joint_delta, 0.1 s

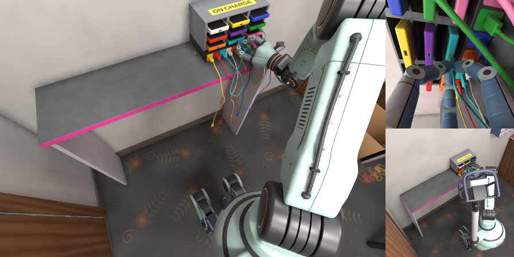R joints 44 36 111 120 76 47, 538 -274 918, 97 22 -13, -20 33 -92, 3, tips 0 -5 146, 7 10 146, -10 6 147. Torso joints 158. Base. Head -25 62. Camera 40 183 1389, 43 -20 -88, -42 -91 0

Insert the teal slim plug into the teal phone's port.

R496500498503497500497t500515491i488484491m508495495 B500500500 E501499
